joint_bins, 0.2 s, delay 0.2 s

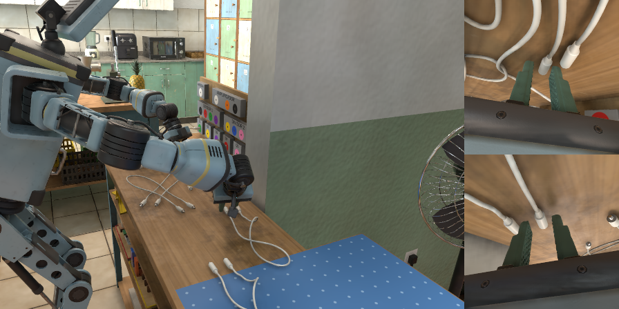R joints 103 68 -99 73 130 -62 -88, 523 -434 22, 13 56 -82, -97 22 0, 28. L joints 99 30 -93 92 78 -45 -4, 561 30 23, 23 -53 -82, 91 41 0, 22. Torso joints 424. Base. Camera 72 -1336 568, 43 84 -35, 89 -45 3

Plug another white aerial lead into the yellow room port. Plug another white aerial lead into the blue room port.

128 128 128 128 128 128 128 0 128 127 128 125 130 128 125 0 128 128 128 128
